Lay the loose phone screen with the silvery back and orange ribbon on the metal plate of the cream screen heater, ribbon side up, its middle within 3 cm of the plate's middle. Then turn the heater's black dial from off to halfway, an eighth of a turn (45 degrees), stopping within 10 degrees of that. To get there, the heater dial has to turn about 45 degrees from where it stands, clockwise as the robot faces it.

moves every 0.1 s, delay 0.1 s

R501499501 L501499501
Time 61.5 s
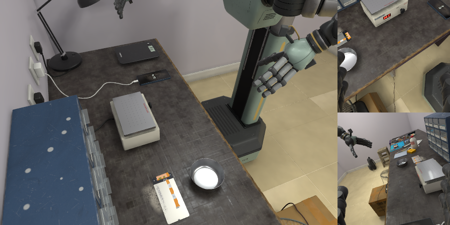C546 R463602504540513409411530466126t500425645i523574647m500574647r477574647e493610616 L573611395435575512527508596126t500576645i523426647m500426647r477426647e683574423

R501496501 L501496501
R501490501e499491499 L501489501e499491499
R501482501e500482499 L501482501e499483499
R501476501e500477500 L501477501e499477499
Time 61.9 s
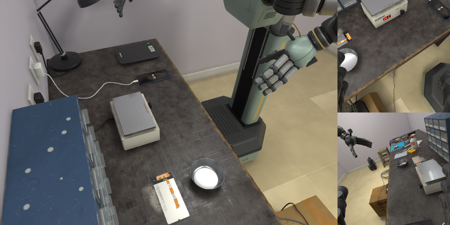C546 R463597504540513409411530466126t500425645i523574647m500574647r477574647e493606616 L573607395435575512527508596126t500576645i523426647m500426647r477426647e683570423

R501477501e499479499 L501477501e499478499
R501480501e500480499 L501480500e499480499
R501487501e501484500 L500487501e500484499
hold
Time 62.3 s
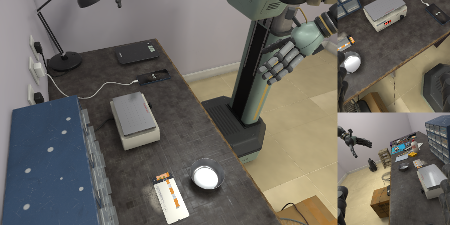C546 R463589504540514409411530466126t500425645i523574647m500574647r477574647e493598616 L573599395435575512527508596126t500576645i523426647m500426647r477426647e683562423

L501499501
hold
hold
hold
Li500499500r500499500
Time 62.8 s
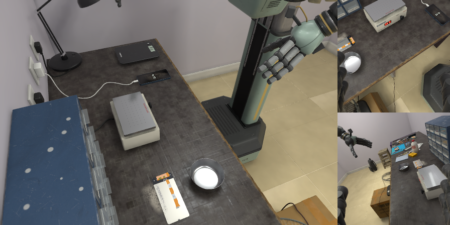C546 R463589504540514409411530466126t500425645i523574647m500574647r477574647e493598616 L573599395435575512527508596126t500576645i523426646m500426647r477426646e683562423

Li500492496r500492496
Li500484492r500484492
Li500481489r500481489
Li500483489r500483489
Li500487491r500487491
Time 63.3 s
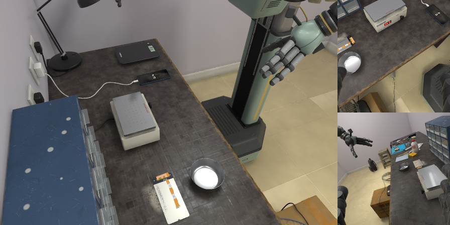C546 R463589504540514409411530466126t500425645i523574647m500574647r477574647e493598616 L573599395435575512527508596126t500576645i523407636m500426647r477407636e683562423

Li500491493r500491493
Li500495496r500495496
hold
L501498499499501500500t500497500m500503500
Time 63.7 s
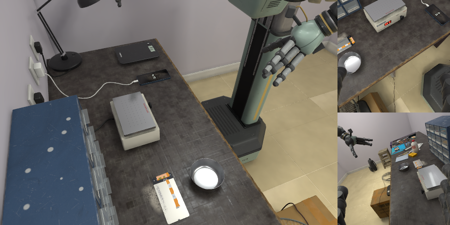C546 R463589504540514409411530466126t500425645i523574647m500574647r477574647e493598616 L573599395435575512527508596126t500576645i523399630m500426647r477399630e683562423

L501496495496503499500t500493500m500507500
L501494487493507498500t500491500m500509500
L501491479489511498500t500490500m500510500
L499489471484515496500t500490500m500510500
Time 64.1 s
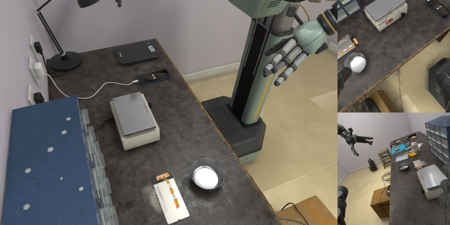C546 R463589504540513409411530466126t500425645i523574647m500574647r477574647e493598616 L573596389438578510537517591112t500566645i523398630m500436647r477398630e680558420

L496488463480517494500t500492500m500511500
L491491459479518493500t500494500m500511500
L486495457479518491500t500494500m500504500
L482501456478516490500t500494499m500504500
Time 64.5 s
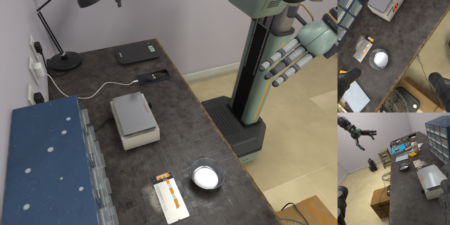C546 R463589504540514409411530466126t500425645i523574647m500574647r477574647e493598616 L570593371449586501563536569092t500558646i523398630m500448647r477398630e668548408

L478509458478514490500t500498500m500501500
L475515461478513490500i500501500m500509500r500501500
L474519465478513490500t500501500i500499499m500501500r500499499e465497479
L472523468478513491500t500497500i500499499r500499499e468505481
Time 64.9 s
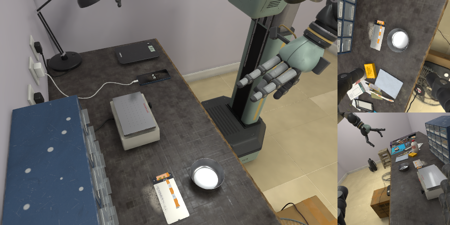C546 R463589504540514409411530466126t500425645i523574647m500574647r477574647e493598616 L560599353462591483581542541086t500556646i523400632m500453647r477400632e652546397

L470527471477515493500m500501500e470520480
L468530474476516493500t500493500i500500499m500510500r500500499e472529481
L467531475475515494500t500498500i500498498m500499500r500498498e472534483
L466534478475514494500t500499500i500496496r500496497
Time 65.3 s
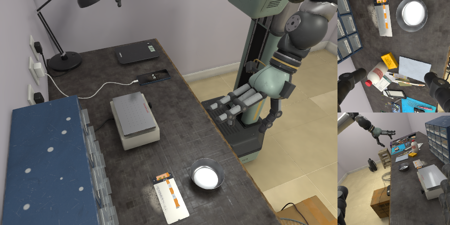C546 R463589504540514409411530466126t500425645i523574647m500574647r477574647e493598616 L546613340466586462592539506078t500552646i523401633m500456647r477401633e640557389

L466534480476511494500t500500499i500496496r500496496
L467536482477508494500i500496496
L468538484479503495500
L469539487481498494500
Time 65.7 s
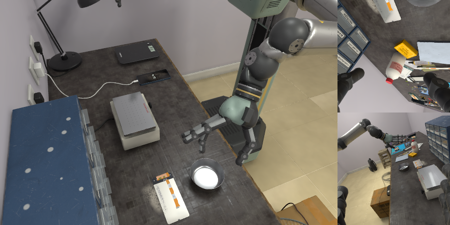C546 R463589504540514409411530466126t500425645i523574647m500574647r477574647e493598616 L532629330468574440595528483083t500551645i523401632m500451647r477398629e628581385

L468542491484491493500
L466540495489486493500
L462540501494482493500
L461536507499479494500
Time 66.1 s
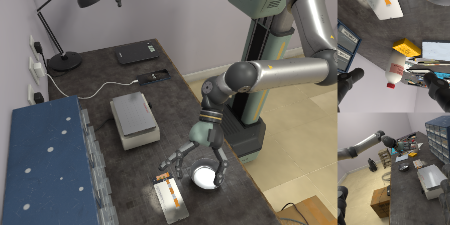C546 R463589504540514409411530466126t500425645i523574647m500574647r477574647e493598616 L518648326489566426599514498083t500552645i523401632m500450647r477398629e604603390

L461534514506478494500
L463531518511479495500
L470525520512483497500
L477520520512487499500
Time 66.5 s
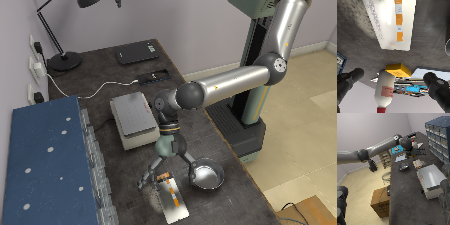C546 R463590504540514409411530466126t500425645i523574647m500574647r477574647e493598617 L504663333516576437596503528083t500552645i523401632m500450647r477397629e572607402

L485513516509492500500
L493507510506496500500
L498503505503498501500
R501499500 L500499502
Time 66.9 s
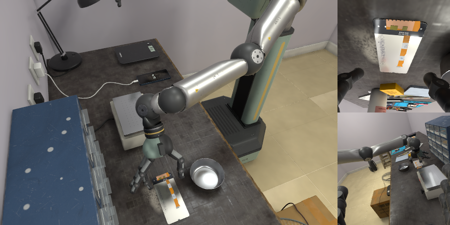C546 R463589505540513409411530466126t500425645i523574647m500574647r477574647e494598617 L499668337521582447593500536083t500552645i523401632m500450647r477397629e562603406

hold
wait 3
L502498501
L503497501
hold
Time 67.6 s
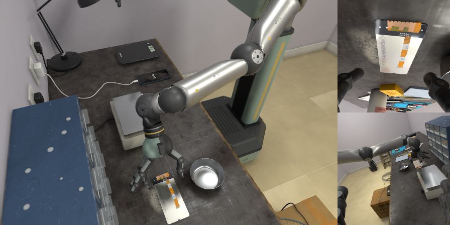C546 R463589504540513409411530466126t500425645i523574647m500574647r477574647e493598617 L499667337521582447593500536083t500552645i523401632m500450647r477397629e562604406

hold
L501499501
L502502500
L503506499500501500500
L504511498
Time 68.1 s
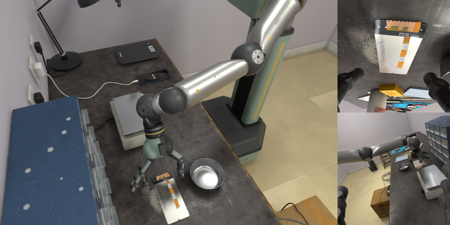C546 R463589504540513409411530466126t500425645i523574647m500574647r477574647e493598617 L500669337520582447593500536083t500552645i523401632m500450647r477397629e562604406

L504515497500501500500
L504516498
L503515499
L502512500
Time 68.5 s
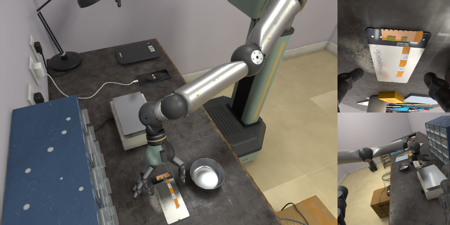C546 R463589504540514409411530466126t500425645i523574647m500574647r477574647e493598617 L501676335520582447594500535083t500552645i523401632m500450647r477397629e562605407

L501508501
L501504502
L501502502
hold
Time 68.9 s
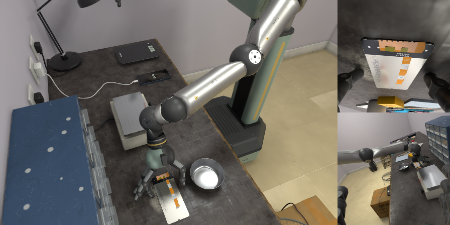C546 R463589504540513409411530466126t500425645i523574647m500574647r477574647e493598617 L501678335520582446594500535083t500552645i523401632m500450647r477397629e561605407

hold
L501500501t500500501
L501499501t500497501i500496497m500501500
Lt500494501m500504500
Lt500490500m500508500
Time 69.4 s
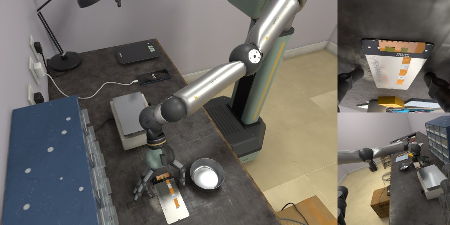C546 R463589504540513409411530466126t500425645i523574647m500574647r477574647e493598616 L501678335520582446594500535082t500551645i523399631m500451647r477397629e561605407

Lt500488500m500510500
Lm500511500
Lt500493500m500512500
Lt500494500m500512500
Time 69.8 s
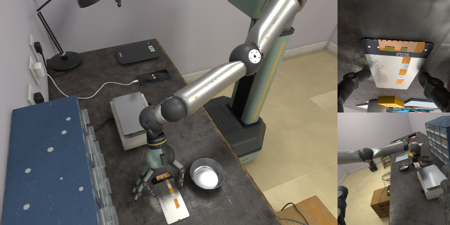C546 R463589505540513409411530466126t500425645i523574647m500574647r477574647e493598617 L501678335520582446594500535061t500542645i523397629m500464647r477397629e561605407

Lt500491500m500512500
Lt500489500m500512500
Lt500488500m500512500
Lt500495499i500501501m500509497r500501501
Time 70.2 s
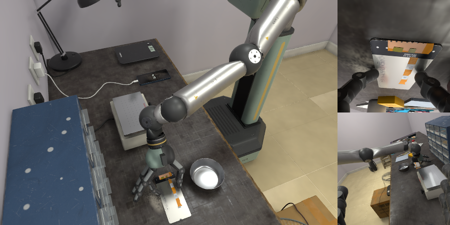C546 R463589505540513409411530466126t500425645i523574647m500574647r477574647e493598616 L501678335520582446594500535049t500538646i523397629m500471648r477397629e561605407

Lt500484496i500504503m500525490r500503503
Lt500474493i500506505m500538482r500505505
L502500501t500471492i500506505m500542480r500506505
Li500506505r500506505
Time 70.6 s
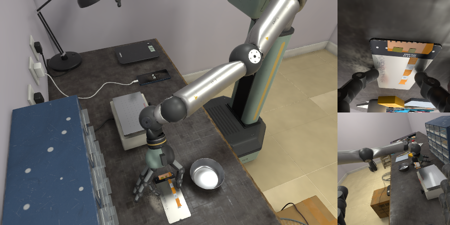C546 R463589504540513409411530466126t500425645i523574647m500574647r477574647e493598616 L501678335520582446594500535050t500539645i523403634m500471648r477402633e561605407

Li500506505r500506505
Li500507505r500507505
Li500506504r500507505
hold
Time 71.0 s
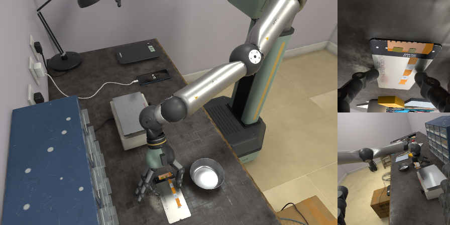C546 R463589504540513409411530466126t500425645i523574647m500574647r477574647e493598616 L501678335520582446594500535050t500539645i523408638m500471648r477409639e562605407

Li500505503r500505503
R501495500e499495498 L502495501e498496502
R501487500e499487498 L502488501i500506503e497488502
R502479501e498480498 L502480501i500505503r500502501e497481502
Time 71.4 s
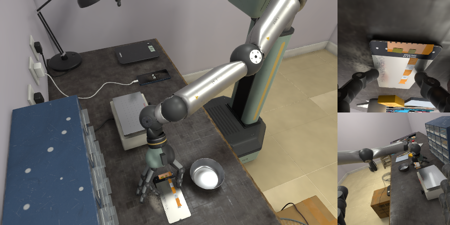C546 R462587504540513409411530466126t500425645i523574647m500574647r477574647e493596616 L501676335520582446594500535050t500539645i523413641m500471648r477414642e562604407

R502473501e498477498 L502473502i500505503r500503501e497477501
R502475501e498478497 L502473502i500505503e497478501
R502478501e498479497 L502477502i500503501r500503501e497479502
R501479501e498478498 L501479502r500504502e496478502
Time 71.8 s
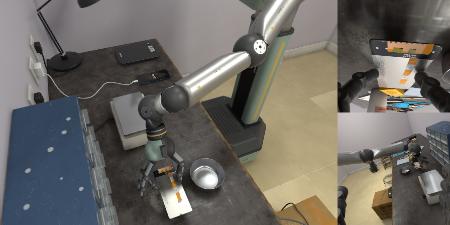C546 R463577504540514409411530466126t500425645i523574647m500574647r477574647e493586616 L501666335520582446594500535050t500539645i523419644m500471648r477418643e563595407

R501478500e498478498 L501478501i500501500r500505502e496477502
R501483501e499481498 L502482501i500503501e496479503
R502489501e500485498 L502488501e495483504
hold
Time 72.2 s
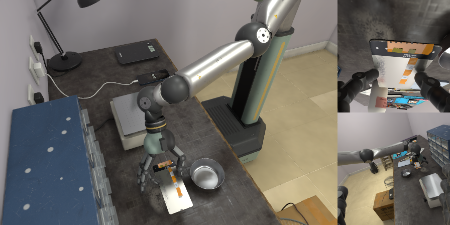C546 R463569504540513409411530466126t500425645i523574647m500574647r477574647e493578617 L501658335520582447594500535050t500539645i523421645m500471648r477423645e562586407

hold
hold
L501498501
hold
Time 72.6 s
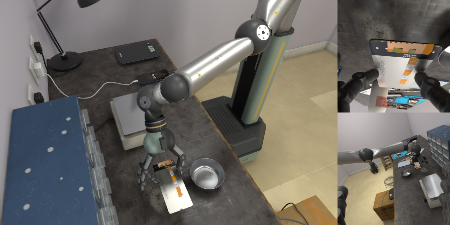C546 R463569504540513409411530466126t500425645i523574647m500574647r477574647e494578617 L501659335520582447594500535050t500539645i523422645m500471648r477423645e562586407

L501496504
L499493508
L496490514
L492486522
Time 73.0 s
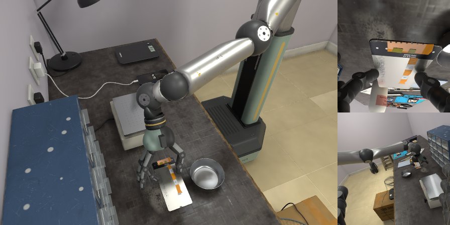C546 R463569504540514409411530466126t500425645i523574647m500574647r477574647e494578617 L499656338520582446594500535050t500539645i523422645m500471648r477423645e563587407

L488483531
R501499501 L484483538
L482485542
L480488544
